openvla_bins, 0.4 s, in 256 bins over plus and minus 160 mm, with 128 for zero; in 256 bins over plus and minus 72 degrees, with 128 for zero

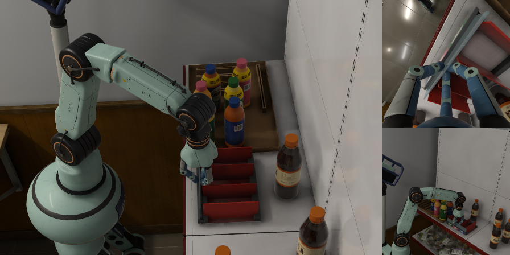R 27 139 1482, 6 70 71, 100 -7 -2, 4, tips 0 -13 146, 6 5 146, -8 5 146. Base. Camera 1199, -6 -71 -70

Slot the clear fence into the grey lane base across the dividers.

128 124 124 128 128 128 54 128 115 128 143 136 128 117 134 129 128 128 128
